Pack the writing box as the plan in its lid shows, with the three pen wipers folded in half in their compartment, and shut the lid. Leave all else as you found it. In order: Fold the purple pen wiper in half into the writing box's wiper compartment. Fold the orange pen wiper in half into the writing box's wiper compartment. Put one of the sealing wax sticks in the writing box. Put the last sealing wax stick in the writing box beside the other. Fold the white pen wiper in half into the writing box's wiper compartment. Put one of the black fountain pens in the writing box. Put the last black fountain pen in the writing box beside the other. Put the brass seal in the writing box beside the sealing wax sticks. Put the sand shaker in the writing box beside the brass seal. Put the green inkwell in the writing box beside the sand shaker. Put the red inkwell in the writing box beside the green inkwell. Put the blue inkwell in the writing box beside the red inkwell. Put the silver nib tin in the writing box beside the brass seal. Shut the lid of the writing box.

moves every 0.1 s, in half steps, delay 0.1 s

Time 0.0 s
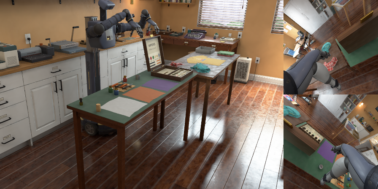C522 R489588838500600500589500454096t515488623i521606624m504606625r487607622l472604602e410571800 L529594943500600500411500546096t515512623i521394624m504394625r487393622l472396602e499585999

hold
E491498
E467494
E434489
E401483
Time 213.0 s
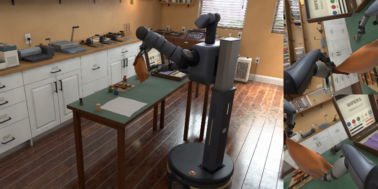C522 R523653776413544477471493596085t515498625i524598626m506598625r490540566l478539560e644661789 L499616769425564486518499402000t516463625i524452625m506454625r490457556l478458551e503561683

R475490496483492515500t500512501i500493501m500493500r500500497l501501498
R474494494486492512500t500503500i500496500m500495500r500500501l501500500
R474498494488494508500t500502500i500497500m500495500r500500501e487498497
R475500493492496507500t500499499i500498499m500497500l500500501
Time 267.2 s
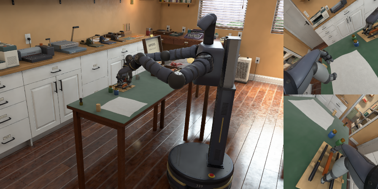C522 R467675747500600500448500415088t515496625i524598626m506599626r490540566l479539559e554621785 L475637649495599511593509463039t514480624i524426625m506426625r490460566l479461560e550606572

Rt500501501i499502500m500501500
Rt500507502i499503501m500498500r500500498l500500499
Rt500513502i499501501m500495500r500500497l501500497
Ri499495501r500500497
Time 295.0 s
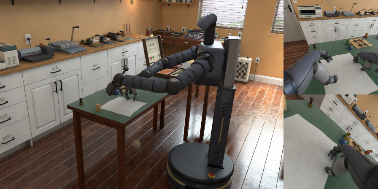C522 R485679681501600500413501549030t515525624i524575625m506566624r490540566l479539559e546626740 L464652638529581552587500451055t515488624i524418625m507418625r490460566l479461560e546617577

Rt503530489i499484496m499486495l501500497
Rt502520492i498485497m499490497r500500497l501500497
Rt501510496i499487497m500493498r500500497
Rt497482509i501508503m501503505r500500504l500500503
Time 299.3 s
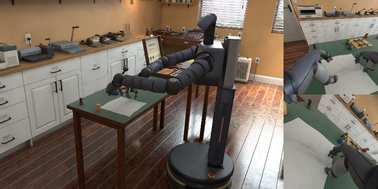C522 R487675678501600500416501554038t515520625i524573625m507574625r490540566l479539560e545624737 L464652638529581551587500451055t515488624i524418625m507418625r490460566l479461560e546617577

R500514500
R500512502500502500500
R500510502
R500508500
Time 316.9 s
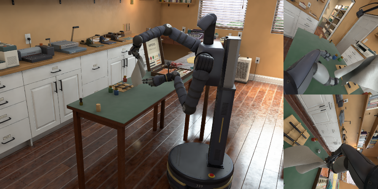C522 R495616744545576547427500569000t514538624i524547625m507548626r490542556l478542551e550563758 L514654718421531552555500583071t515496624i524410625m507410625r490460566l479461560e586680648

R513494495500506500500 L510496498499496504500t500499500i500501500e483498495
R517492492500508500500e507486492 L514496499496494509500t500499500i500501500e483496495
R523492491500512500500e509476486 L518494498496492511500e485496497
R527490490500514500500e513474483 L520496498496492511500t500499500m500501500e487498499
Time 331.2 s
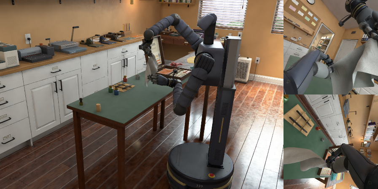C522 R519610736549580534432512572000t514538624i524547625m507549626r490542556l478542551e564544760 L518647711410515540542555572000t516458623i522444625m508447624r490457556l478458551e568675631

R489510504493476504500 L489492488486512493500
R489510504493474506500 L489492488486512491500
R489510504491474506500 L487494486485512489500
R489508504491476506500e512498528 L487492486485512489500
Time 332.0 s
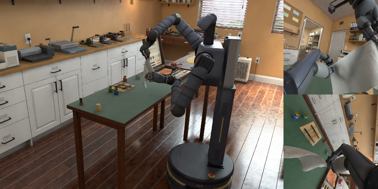C522 R512614738529588538410513541000t513538624i524547625m507548626r490542556l478542551e567544773 L513645706421537550561561551000t516458623i522444625m508447624r490457556l478458551e562670619

R487512505489478506500 L489492488485508487500
R487512505489476508500 L490490490485508487500e477482486
R487512505489476508500 L488490490485508487500
R487512505489478508500 L488490490485508487500
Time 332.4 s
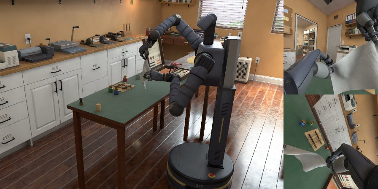C522 R509617739518592535403510524000t513538624i523547625m507548626r490542556l478542551e569547781 L511643704429550550570560540000t516458623i522444625m508447624r490457556l478458551e557667616

R485514505489478508500 L488490490485506485500
R485514505488478509500 L488490490485506485500
R485514505488478509500 L488488492484506483500
R485514505488480511500e514518536 L488488490484504483500
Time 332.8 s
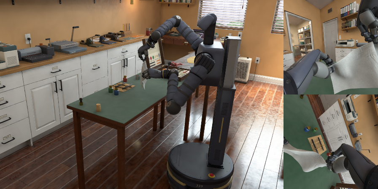C522 R505620740508595530400506508000t513538624i523547625m507548626r490542556l478542551e571551789 L508642702438563547578555530000t516458623i522444625m508447624r490457556l478458551e553663615

R482514504486480511500e514518536 L488488492484504483500
R482514504486480511500 L488490492487504484500
R483516506486480509500 L486488493486504482500
R483518506486480509500 L486488493484502483500e466476515
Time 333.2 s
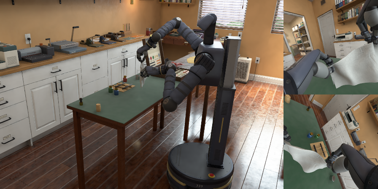C522 R501623740496598521400498492000t513538624i523547625m507548626r490542556l478542551e574556797 L506640700447575541585548522000t516458623i522444625m508447624r490457556l478458551e547660618

R480516504484480511500 L486486493482502483500
R480518504484482511500 L486488493482500483500
R480518504484482510500 L487488495484500481500
R480518502482484510500 L485486495484498481500
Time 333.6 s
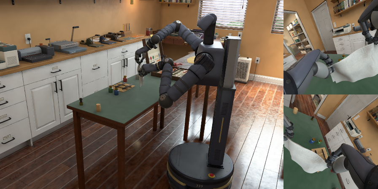C522 R497627741487599509403489479000t513538624i523547624m507548626r490542556l478542551e576564804 L504638698458585531591539515000t516458623i522444625m508447624r490457556l478458551e540654622

R480518502481486508500 L487486497485498485500
R482518502483488508500 L491488504485500489500e446428495
R482516502485488505500 L490490500485498489500e425376462
R480516500485490505500 L486488491483494487500e433368465
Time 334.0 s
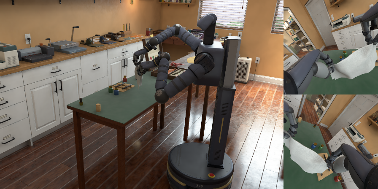C522 R492631740481598495406481471000t513538624i523546624m507548626r490542556l478542551e577571809 L501636698467592521594531512000t516458623i522444625m508447624r490457556l478458551e529639622

R482516500484492503500 L488490490485494489500e458396482
R488510500488494502500 L491492496490496492500e476434493
R494506501494496501500 L496494499495498495500e489468498
hold
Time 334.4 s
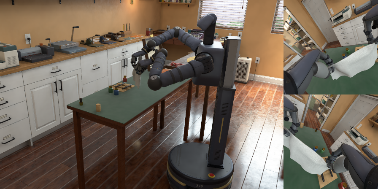C522 R489634740480597485408476468000t513538624i523546624m507548626r490542556l478542551e577574810 L499634696473596511596525513000t516458623i522444625m508447624r490457556l478458551e523624620

L500500498
hold
hold
hold
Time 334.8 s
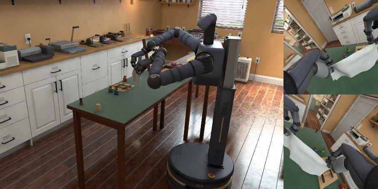C522 R489634740480597484408476468000t513538624i523546624m507548626r490542556l478542551e577575810 L499634696474596511596525513000t516458623i522444625m508447624r490457556l478458551e523624620

hold
hold
hold
hold
hold
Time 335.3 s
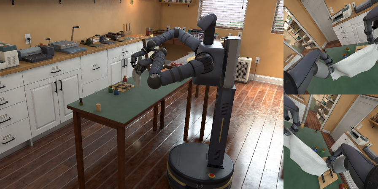C522 R489634740480597484408476468000t513538624i523546624m507548626r490542556l478542551e577574810 L499634696474596511596525513000t516458623i522444625m508447624r490457556l478458551e523624620

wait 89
B500500497
B500500490
B500500480
B500500469
R501500504 L501500504 B500500459
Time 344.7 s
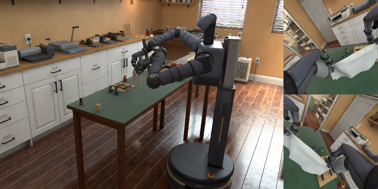C522 R491634745480597485407476471000t513538624i523546624m507548626r490542556l478542551e583574813 L500634700474596512596525509000t516458623i522444625m508447624r490457556l478458551e520624625

B500500451
B500500443
R503500501 L503498501 B500500436
B500500430
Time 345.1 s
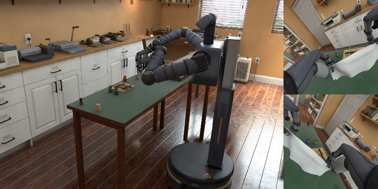C522 R501634766478597489404476486000t513538624i523546624m507548626r490542556l478542551e604575819 L503634720476596516597525495000t516458623i522444625m508447624r490457556l478458551e511624644

B500500425
R501498502 B500500421
B500500419
B500500418
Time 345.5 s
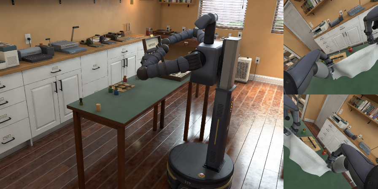C522 R522634793475597494403476508000t513538624i523547624m507548626r490542556l478542551e635575821 L514634748480596521593525473000t516458623i522444625m508447624r490457556l478458551e504624673

L500500500 B500500418
B500500419
B500500422
B500500427
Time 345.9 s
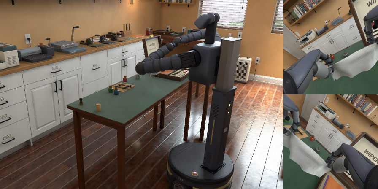C522 R550634816475597500408476530000t514538624i523547625m507548626r490542556l478542551e666575816 L531634774486596525584525452000t517458623i522444625m508447624r490457556l478458551e504624703

B500500432
B500500438
B500500446
R498500499 B500500455
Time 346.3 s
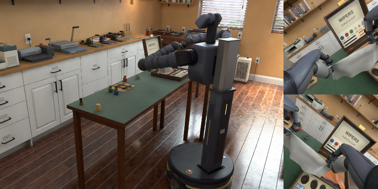C522 R577634828475597505416476548000t514538624i523547625m507548626r490542556l478542551e689575807 L550634791491596527573525436000t517458623i522444625m508447624r490457556l478458551e509624726

B500500463
R496500498 B500500473
L497500496 B500500483
R496500498
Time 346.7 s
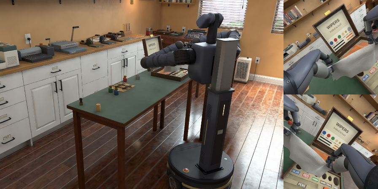C522 R591634833476597507421476556000t514538624i523547625m507548626r490542556l478542551e699575801 L561634799494596528566525429000t517458623i522444625m508447624r490457556l478458551e512624736

L496500498
hold
hold
hold
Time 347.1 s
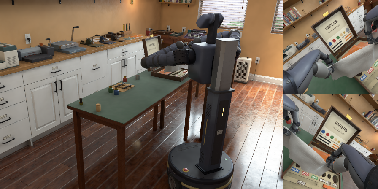C522 R591634833476597507421476557000t514538624i523547625m507548626r490542556l478542551e699575801 L561634799494596528566525429000t517458623i522444625m508447624r490457556l478458551e512624736

hold
hold
hold
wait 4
R498500504 L498500504
